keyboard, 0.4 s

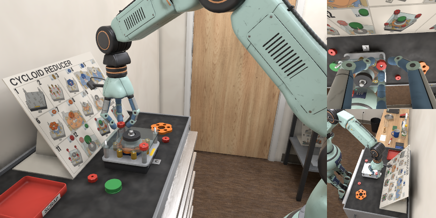R -133 329 709, 1 100 0, 72 -1 69, 35, tips 0 -25 147, 22 13 146, -22 13 146. Base. Camera 1380, 0 37 93, 100 0 0

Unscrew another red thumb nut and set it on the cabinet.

> r1 e48
